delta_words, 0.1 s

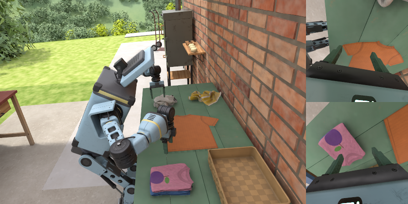R 16 766 983, 0 100 0, 32 0 95, 86. L -26 766 1617, 3 96 -29, 100 -1 10, 86. Base. Camera 1717, -4 45 89, 100 9 0

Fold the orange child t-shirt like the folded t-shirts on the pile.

R right 3 down 9 away 27 cw 8 close 2 L right 4 down 11 near 15 tipaway 1 close 2
